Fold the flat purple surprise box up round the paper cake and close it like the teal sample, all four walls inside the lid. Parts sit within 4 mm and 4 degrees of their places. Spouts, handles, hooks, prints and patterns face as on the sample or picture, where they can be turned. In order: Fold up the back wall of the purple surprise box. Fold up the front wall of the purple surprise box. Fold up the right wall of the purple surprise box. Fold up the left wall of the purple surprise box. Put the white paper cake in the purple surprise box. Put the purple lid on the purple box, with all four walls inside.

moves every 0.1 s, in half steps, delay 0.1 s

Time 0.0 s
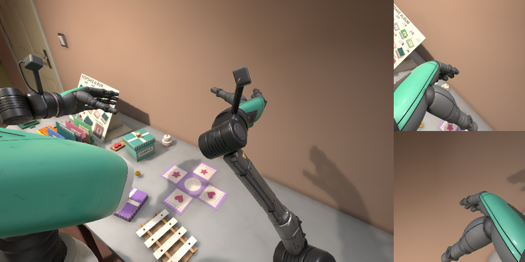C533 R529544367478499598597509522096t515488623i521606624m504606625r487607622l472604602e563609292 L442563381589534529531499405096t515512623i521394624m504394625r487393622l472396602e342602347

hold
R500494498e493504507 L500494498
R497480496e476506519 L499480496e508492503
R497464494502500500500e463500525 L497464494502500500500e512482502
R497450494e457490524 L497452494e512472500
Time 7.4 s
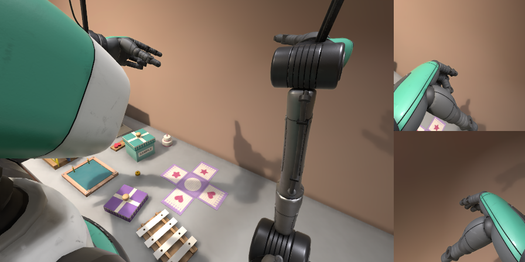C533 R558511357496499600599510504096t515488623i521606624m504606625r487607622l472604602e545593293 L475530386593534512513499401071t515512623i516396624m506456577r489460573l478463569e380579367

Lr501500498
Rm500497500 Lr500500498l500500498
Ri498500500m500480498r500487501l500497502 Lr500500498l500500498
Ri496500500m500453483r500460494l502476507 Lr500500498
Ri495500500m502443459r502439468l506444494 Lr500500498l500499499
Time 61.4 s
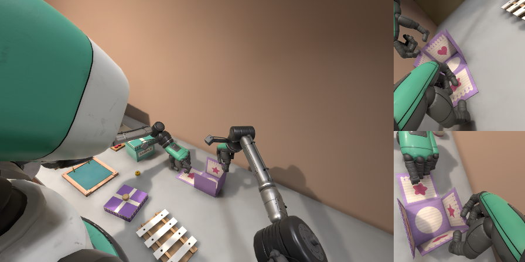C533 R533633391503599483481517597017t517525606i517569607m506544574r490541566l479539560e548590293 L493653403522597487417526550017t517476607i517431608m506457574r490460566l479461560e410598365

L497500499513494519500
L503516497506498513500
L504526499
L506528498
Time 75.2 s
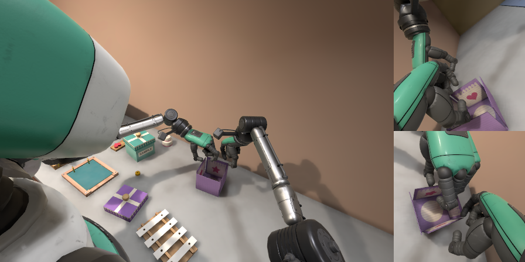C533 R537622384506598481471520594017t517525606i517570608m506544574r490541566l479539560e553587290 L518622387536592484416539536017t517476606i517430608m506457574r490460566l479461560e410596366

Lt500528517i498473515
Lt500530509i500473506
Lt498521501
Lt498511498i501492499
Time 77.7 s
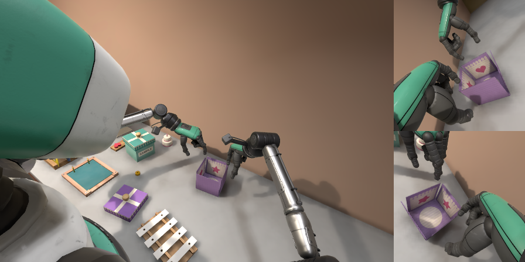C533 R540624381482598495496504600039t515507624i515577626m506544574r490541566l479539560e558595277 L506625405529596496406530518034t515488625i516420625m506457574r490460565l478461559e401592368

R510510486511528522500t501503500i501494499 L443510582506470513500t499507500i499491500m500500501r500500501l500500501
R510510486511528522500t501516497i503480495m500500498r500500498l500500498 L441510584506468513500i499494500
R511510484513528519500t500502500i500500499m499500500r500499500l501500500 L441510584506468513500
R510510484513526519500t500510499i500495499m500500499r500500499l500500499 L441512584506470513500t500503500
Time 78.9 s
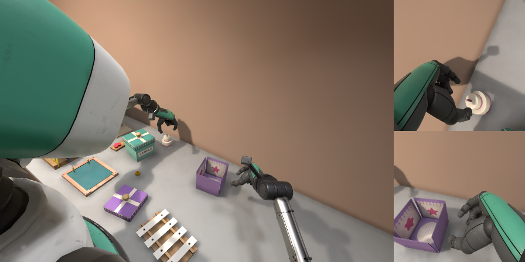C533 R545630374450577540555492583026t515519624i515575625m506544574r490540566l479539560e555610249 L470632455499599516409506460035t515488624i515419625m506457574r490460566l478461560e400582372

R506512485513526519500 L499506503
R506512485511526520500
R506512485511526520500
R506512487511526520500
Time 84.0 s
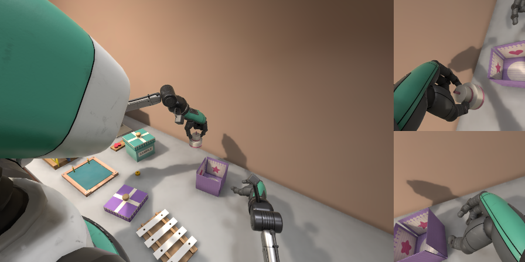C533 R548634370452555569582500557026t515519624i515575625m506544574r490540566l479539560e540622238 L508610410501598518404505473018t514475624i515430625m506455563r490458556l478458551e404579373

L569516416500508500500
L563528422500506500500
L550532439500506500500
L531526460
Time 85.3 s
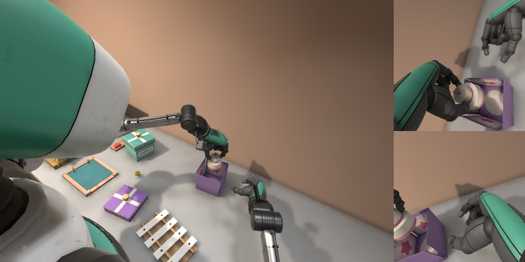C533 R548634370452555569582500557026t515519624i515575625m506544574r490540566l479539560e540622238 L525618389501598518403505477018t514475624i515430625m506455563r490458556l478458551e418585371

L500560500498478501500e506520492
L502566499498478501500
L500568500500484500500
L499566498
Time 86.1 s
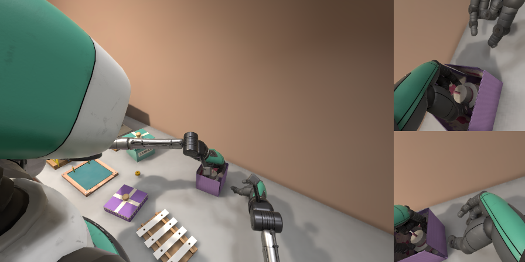C533 R548634370452555569582500557026t515519624i515575625m506544574r490540566l479539560e540622238 L525641389497599516408504460018t514475624i515430625m506455563r490458556l478458551e419594367

L500514500
hold
hold
Lt502492499i501507499r500499500
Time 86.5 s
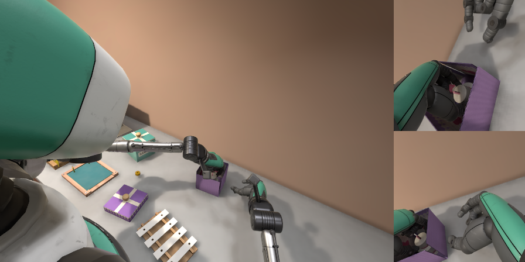C533 R548634370452555569582500557026t515519624i515575625m506544574r490540566l479539560e540622238 L525645389497599516408504461018t514475624i515430625m506455563r490458556l478458551e419595366

Lt500497500i500503500
Lt500501500i500499500r500501500
Lt500502500i500499500r500501500
Lt500502500i500498500
Lt500502500i500498500
Lt500502500i500498500
Lt500502500m500500501r500500501l500500501
Lt501502500m500501505r500500503l500501503
Lt501502500i500499500m500502507r500501503l501503504
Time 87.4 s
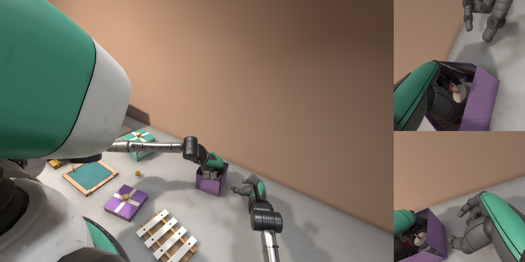C533 R548634370452555569582500557026t515519624i515575625m506544574r490540566l479539560e540622238 L525645389497599516408504460023t514479624i515426625m506455563r490458556l478458551e419595366

L500496500m500502508r500501507l500501504
L500486500m500500506l500501502
L500472500m500500504l500500502
L500450500m500499503r500500502
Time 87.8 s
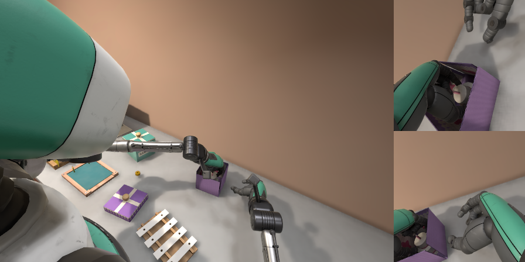C533 R548634370452555569582500557026t515519624i515575625m506544574r490540566l479539560e540622238 L525644389497599516408504461024t515481624i515426625m506457571r490459563l478460555e419595366

L498430501m500500502r500500502l501500502e499470515
L489420497497498499500e489468516
L472426492492496496500l500500502e471474516
L441452486484492489500l500500502
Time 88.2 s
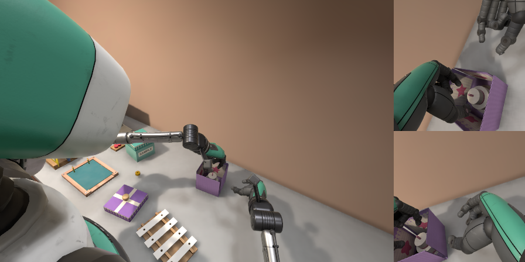C533 R548634370452555569582500557026t515519624i515575625m506544574r490540566l479539560e540622238 L524631389498599516408504460025t515481624i515425625m506457574r490459565l479461557e418590369

L413478480475488483500
L397498475471486482500
L395508474470486480500
L396514473470486480500
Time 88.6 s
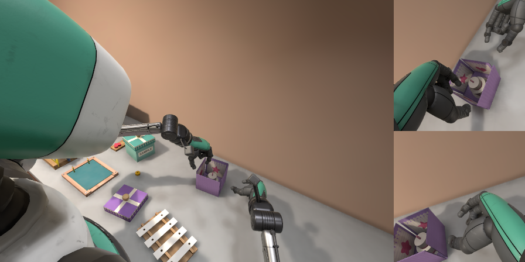C533 R548634370452555569582500557026t515519624i515575625m506544574r490540566l479539560e540622238 L509625385507600502412507453025t515481624i515425625m506457574r490459566l478461559e400590369

L396516473468486481500
L396514473468486481500
L394514472470486480500
L394516472470486480500
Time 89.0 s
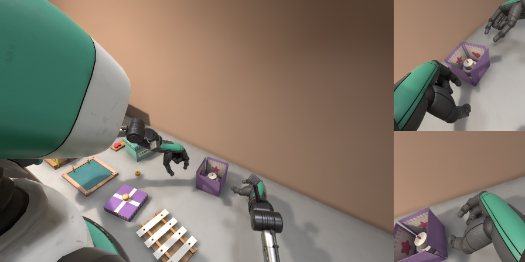C533 R548634370452555569582500557026t515519624i515575625m506544574r490540566l479539560e540622238 L489627378522596483419509443025t515481624i515425625m506457574r490459566l478461559e373586361

L396516471470488480500
L405514472471490482500
L412512476474490483500
L424512481477490487500
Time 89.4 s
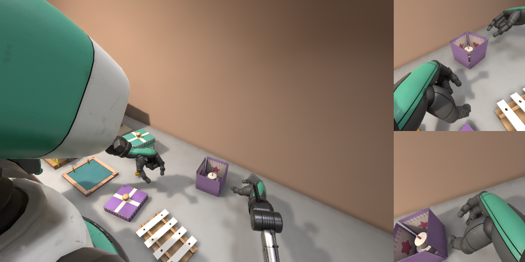C533 R548634370452555569582500557026t515519624i515575625m506544574r490540566l479539560e540622238 L470629373536588469424508435025t515481624i515425625m506457574r490459566l478461559e353568350

L437510483481492487500
L449508485484492489500e482468470
L452508488486492490500e481486466
L447508486484494490500e476492459
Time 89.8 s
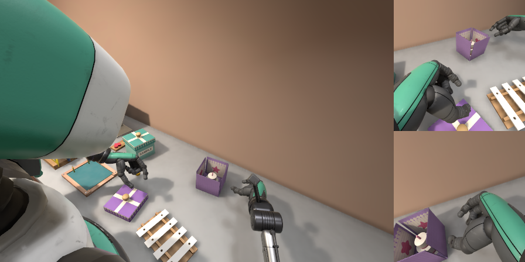C533 R548634370452555569582500557026t515519624i515575625m506544574r490540566l479539560e540622238 L455632368547578459430505428025t515481624i515425625m506457574r490459566l478461559e347555342

L434516479479492488500e473498450
L439518482480492485500e475514449
L460520488486494488500e482520466
L481518494489496493500e491516484
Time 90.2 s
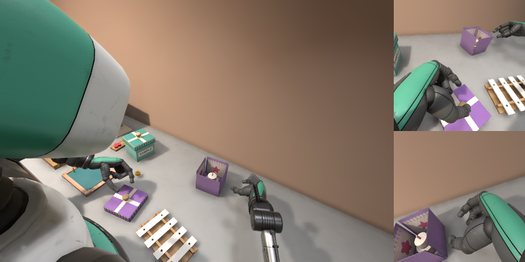C533 R548634370452555569582500557026t515519624i515575625m506544574r490540566l479539560e540622238 L443634365556568454435501424025t515481624i515425625m506457574r490459566l478461559e342555333

Le499510498
L499504498
hold
hold
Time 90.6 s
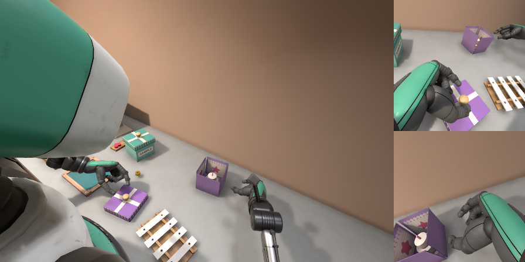C533 R548634370452555569582500557026t515519624i515575625m506544574r490540566l479539560e540622238 L441636364560564452437500422025t515481624i515425625m506457574r490459566l478461559e341557331

L505508496t500496500i500504500
L509520495
L513530494t500498500i500502500
L512534492t500499500i500502500
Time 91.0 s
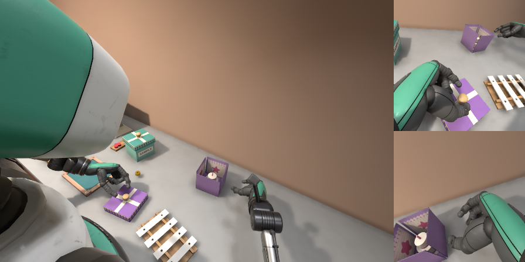C533 R548634370452555569582500557026t515519624i515575625m506544574r490540566l479539560e540622238 L442639363559564451437500422020t515478624i515428625m506457574r490459566l478461559e342558332

L510530492t500495499i500506499m500500499r500500499l501500499
L506524494t500499500i500501500m500499500r500500501l500500501
L503514497t500495499i500505499m500500499r500500499l501500500
L501506497t500502501i500498501m500500501r500500501l500500501
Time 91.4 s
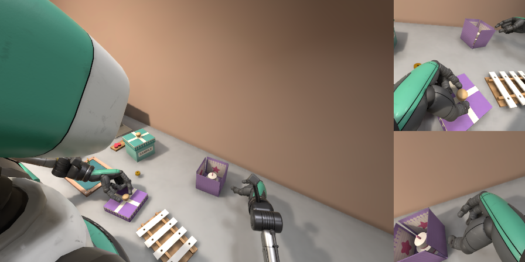C533 R548634370452555569582500557026t515519624i515575625m506544574r490540566l479539560e540622238 L444645362559564451437500422016t515475624i515431625m506456574r490459566l479461559e343563334

hold
hold
Lt500498500i499503500
Lt500491500i500509500
Lt500489500i500511500
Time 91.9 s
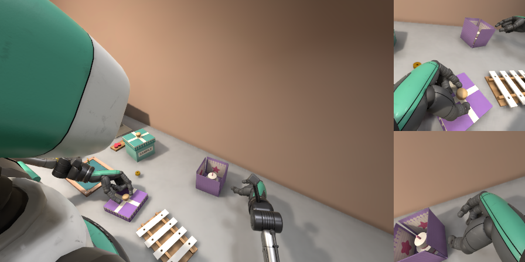C533 R548634370452555569582500557026t515519624i515575625m506544574r490540566l479539560e540622238 L444645362559564452437500422018t515476625i515430626m506457574r490459566l479461560e343564334

Lt501487497i502513496m500500499r500500499l500500499
Lt503473489i505527488m500500497r500500497l500500497
Lt505459478i508539477
R497500499 L500498500t506457476i509540476m500500497r500500497l501500497
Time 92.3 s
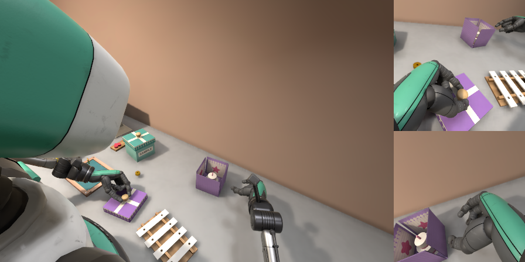C533 R548634370452555569582500557026t515519624i515575625m506544574r490540566l479539560e540622238 L444645362559564452437500422008t515470624i515438625m506457573r490459565l479461559e343564334

R487500498 L503488501t506457477i509541476m500500497r500500497l501499498
R470500499 L509474503i509541475m500500497l501499498
R442500498 L532460513m500500497r500500497l500500498
R425506497 L556452522500502500500i509542475m500500497r500500497l500500498
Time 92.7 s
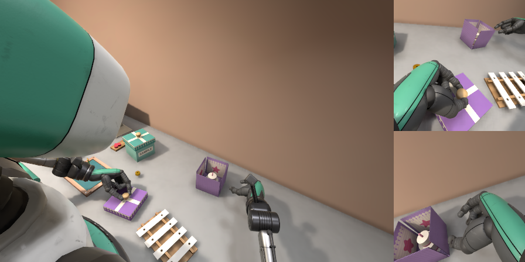C533 R545634370452555569582500557026t515519624i515575625m506544574r490540566l479539560e538623238 L444643362559564452437500422006t515467624i515437625m506456570r490459561l479460555e342563333

R436522504 L576446528
R461538511500502500500 L585446533500502500500m500500497r500499497l500499498
R483540512 L589444534
R491530511e494504508 L592444535500500500500m500500497l500499498
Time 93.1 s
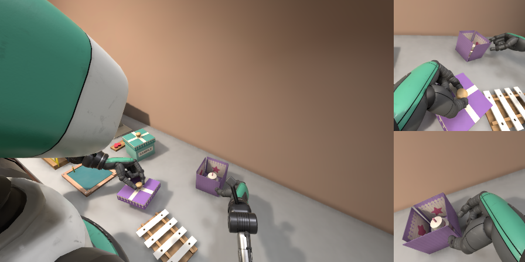C533 R533638370453555569582500557026t515519624i515575625m506544574r490540566l479539560e528627239 L458632367559564451436500424006t515468624i515437625m507456567r490459558l479460553e348562343

R498516507e504500505 L592444535500500500500r499499499
L590448538
L592458537500500500500m500499499r499499499
L597470538
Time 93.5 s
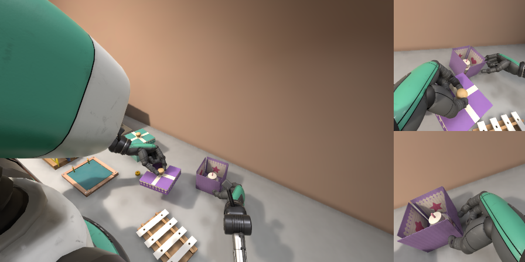C533 R532642372453555569583500556026t515519624i515575625m506544574r490540566l479539560e528628240 L477621375558564450435500424006t515468624i515437625m507456564r490458557l478459551e358563355

L601482538500500500500
L602492540e599492558
L602500540501500502500
L600502541503500501500
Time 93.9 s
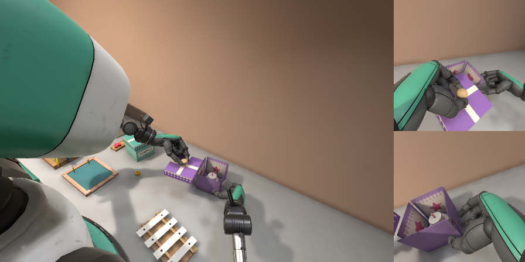C533 R532642372453555569583500556026t515519624i515575625m506544574r490540566l479539560e528628240 L498616382558564449434500425006t515468624i515437625m507455563r490458556l478459551e376562368

L595500538502500499500
L583502534500500500500
L561502526
L539502517
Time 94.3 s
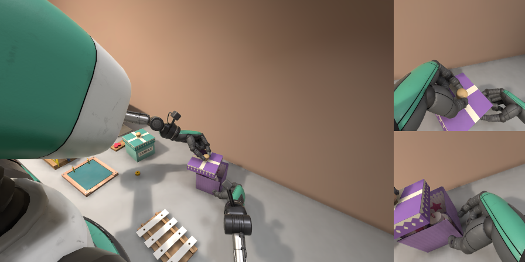C533 R532642372453555569583500556026t515519624i515575625m506544574r490540566l479539560e528628240 L518616390557564448433500426006t515468624i515437625m507455563r490458556l478459551e395565375

L518502509
hold
hold
hold
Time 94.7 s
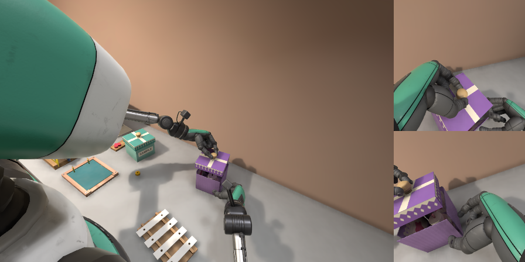C533 R532642372453555569583500556026t515519624i515575625m506544574r490540566l479539560e528628240 L523617392557564449433500426006t515468624i515437625m507455563r490458556l478459551e401566375

R496498501500504500500 L499502503495502497500
R494498502500508500500 L499506504487504494500
R491498505500514500500 L497512509480504490500
R491498505500520500500 L497514509477504489500
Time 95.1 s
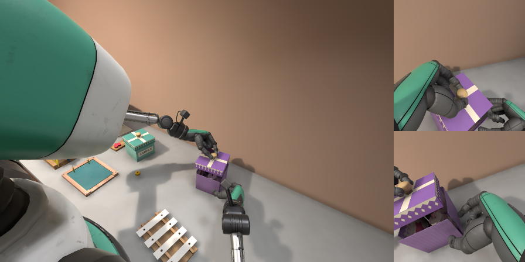C533 R531642372455555570584500554026t515519624i515575625m506544574r490540566l479539560e525629240 L523617392557561446432498427006t515468624i515437625m507455563r490458556l478459551e401570375

R492498502500518500500 L496516508482504491500
R494498502500514500500e469504508 L499514503490502495500
R498498507 L504508494
R500500513e510498511 L510504486
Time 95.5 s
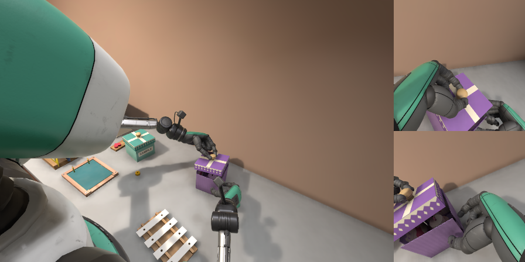C533 R530641373463554575590500544026t515519624i515575625m506544574r490540566l479539560e515631242 L523620394559550437430493429006t515468624i515437625m507455563r490458556l478459551e402579373

R501500515e514498512 L510502484
R502500512e509498510 L506500487
Re502500506 L504500492503500501500
L500502494505500503500
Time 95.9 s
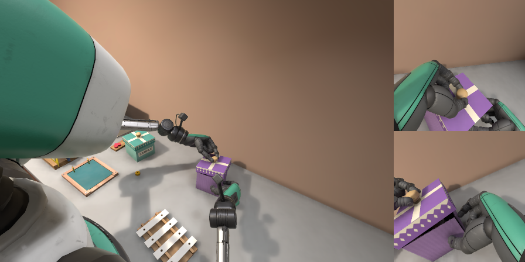C533 R531641376464554576590500543026t515519624i515575625m506544574r490540566l479539560e517631244 L525620391559550437430493429006t515468624i515437625m507455563r490458556l478459551e402579373

L503506489516500505500
L504510486526500508500
L503508491520500508500e505462509
L501502497508500504500e504478505
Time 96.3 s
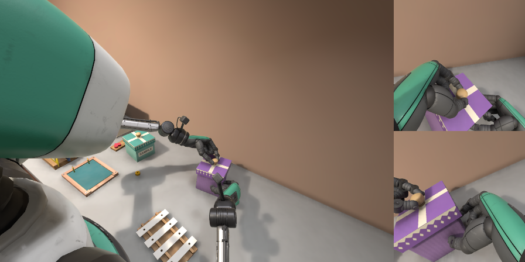C533 R531641376464555576590500543026t515519624i515575625m506544574r490540566l479539560e517631245 L525622389557559443430498428006t515467624i515437625m507455563r490458556l478459551e402575374

L500500500
hold
L498500501
R503500495 L498508501
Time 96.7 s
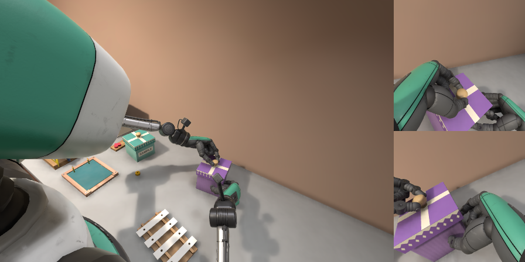C533 R531641376464554576590500543026t515519624i515575625m506544574r490540566l479539560e517631245 L525623389556562445430499428006t515468624i515437625m507455563r490458556l478459551e403573375

R503502489 L497518503503500501500
R505504484 L497522505
R505502484 L497518505502502499500
R505502490 L498510501502502499500
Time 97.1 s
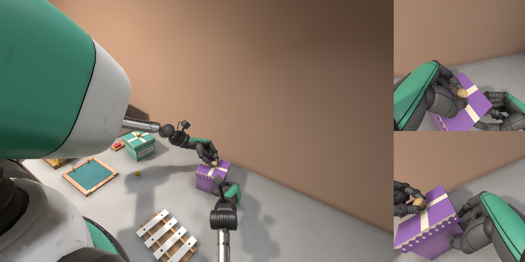C533 R531642374464554576590500543026t515519624i515575625m506544574r490540566l479539560e517631243 L525626390556562446430500428006t515468624i515437625m507455563r490458556l478459551e403574374

R503500495 L498502501
L498502501
R500500500
hold
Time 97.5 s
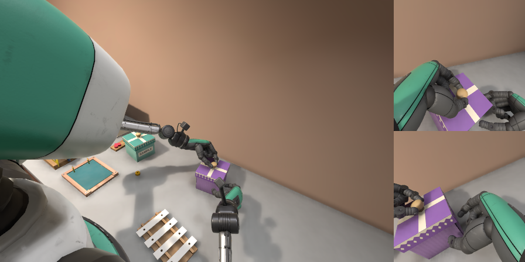C533 R532642373464554576590500543026t515519624i515575625m506544574r490540566l479539560e518631241 L524627390556563446430501429006t516468624i516437625m507455563r490458556l478459551e403576374

hold
hold
R501500502
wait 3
Lt502477491i504524490
Lt500501500i500501500
Li500499500
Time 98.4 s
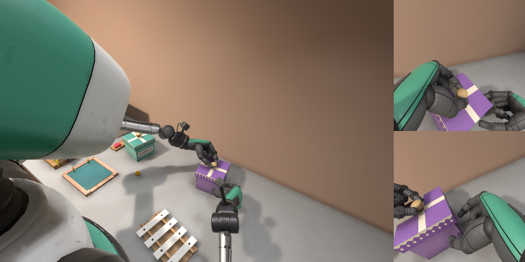C533 R532642373464554576590500543026t515519624i515575625m506544574r490540566l479539560e518631241 L524627390556563446430501429007t515468624i515437625m507455563r490458556l478459551e403576374

Lt500501500i500498500
Lt500501500i500498500
Lt500502500i500498500
Lt499509500i500492500m500501504r500500503l500500502
Li500492500m500502507r500501504l500501503
